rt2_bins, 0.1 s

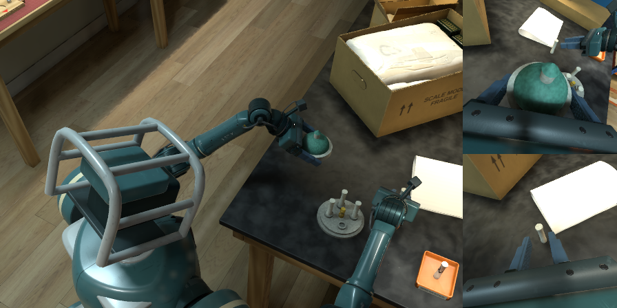R 746 -183 82, 78 24 -57, 29 -96 0, 32. L 639 57 158, 55 -58 -59, -72 -69 1, 98. Base. Camera -120 -484 1141, 42 52 -75, 77 -64 0

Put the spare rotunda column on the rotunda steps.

0 131 129 126 128 128 128 181 128 128 128 128 128 128 52 128 128 128
